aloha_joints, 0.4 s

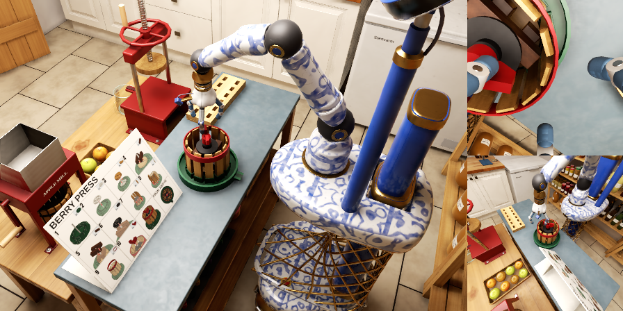R joints -28 29 -31 105 18 51 59, 507 25 193, 1 0 -100, 33 -95 1, 88, tips 0 -54 147, 44 25 147, -44 25 147. Torso joints 578. Base. Camera -29 945 1164, 28 -61 -74, -90 -43 1
[-0.487, 0.498, -0.548, 1.838, 0.322, 0.889, 1.028, 0.62, 0.000, -0.054, 0.147, 0.044, 0.025, 0.147, -0.044, 0.025, 0.147, 0.578, 0.000, 0.000, 0.000]

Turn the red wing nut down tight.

[-0.509, 0.396, -0.530, 1.987, 0.264, 0.814, 0.914, 0.60, 0.000, -0.049, 0.146, 0.045, 0.025, 0.147, -0.044, 0.025, 0.147, 0.578, 0.000, 0.000, 0.000]
